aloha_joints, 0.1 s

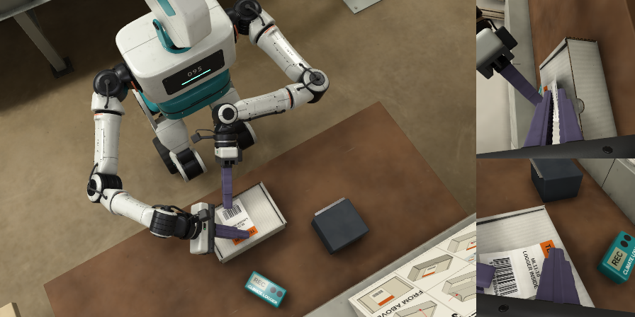R joints 73 33 -42 78 -94 80 -25, 632 -119 82, 37 64 -67, 87 -49 1, 0. L joints 82 13 -75 113 -152 78 -10, 533 -114 90, 79 -45 -42, -47 1 -88, 9. Torso joints 200. Base. Camera 863 -195 1330, -33 13 -93, 50 86 -5
[1.423, 0.227, -1.317, 1.972, -2.661, 1.359, -0.172, 0.07, 1.274, 0.584, -0.727, 1.368, -1.644, 1.398, -0.434, 0.00, 0.200, 0.000, 0.000, 0.000]

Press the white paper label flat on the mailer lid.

[1.424, 0.227, -1.316, 1.969, -2.659, 1.358, -0.174, 0.07, 1.271, 0.582, -0.731, 1.363, -1.646, 1.401, -0.436, 0.00, 0.199, 0.000, 0.000, 0.000]
